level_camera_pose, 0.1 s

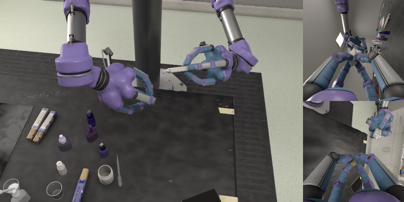R -16 732 611, 64 72 27, 65 -32 -69, 13, tips 0 -17 177, 13 0 177, 1 15 178, -13 1 178. L 120 720 726, -83 -31 -46, -54 65 54, 16, tips 0 17 178, 13 0 178, 0 -19 179, -15 0 178. Camera 894, 0 78 63, 100 0 0
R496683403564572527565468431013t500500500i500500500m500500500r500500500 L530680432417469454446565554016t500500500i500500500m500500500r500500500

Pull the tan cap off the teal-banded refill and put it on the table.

R496687401552582522570474433000t501529479i460499467m499458465r545499461 L530680432418468453445567550002t499470479i458500464m499546463r543500464
